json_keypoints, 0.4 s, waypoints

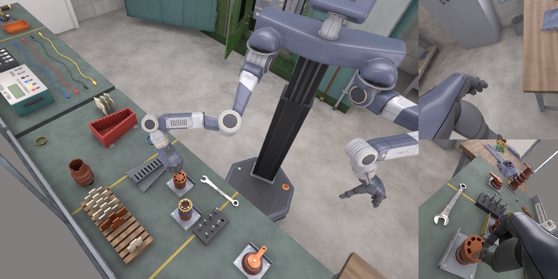R 513 -376 119, 3 6 -100, 42 90 7, 0, tips 15 38 124, 16 55 126, 6 45 63, -10 42 56, -22 42 51. L 410 308 250, 11 -5 -99, 23 -97 7, 96, tips 15 12 123, 21 -106 124, 4 -106 125, -13 -107 122, -28 -104 102. Base. Camera 1002 -67 1051, -59 -21 -78, -40 91 6
{"right": {"points": [509.2, -383.8, 238.6, 508.5, -385.2, 118.2, 516.9, -367.1, 119.6], "thumb": [15.1, 38.3, 124.2], "index": [16.2, 54.6, 125.5], "middle": [6.2, 45.2, 63.1], "ring": [-9.9, 42.5, 56.0], "little": [-21.9, 41.9, 51.1]}, "left": {"points": [397.5, 313.6, 369.0, 423.4, 251.5, 254.0, 396.9, 364.2, 245.7], "thumb": [15.0, 12.0, 123.1], "index": [21.1, -105.7, 124.2], "middle": [4.0, -106.2, 125.3], "ring": [-12.5, -106.9, 121.6], "little": [-28.1, -104.4, 102.2]}, "base": [0.0, 0.0, 0.000]}

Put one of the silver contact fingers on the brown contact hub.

{"right": {"points": [508.9, -383.8, 236.1, 508.3, -385.1, 115.7, 516.7, -367.0, 117.1], "thumb": [15.6, 39.8, 123.7], "index": [16.7, 53.7, 125.1], "middle": [6.2, 45.2, 63.0], "ring": [-10.0, 42.6, 55.6], "little": [-21.5, 41.9, 51.2]}, "left": {"points": [397.3, 313.8, 369.0, 423.3, 251.7, 254.0, 396.7, 364.3, 245.7]}, "base": [-0.1, -0.1, 0.000]}
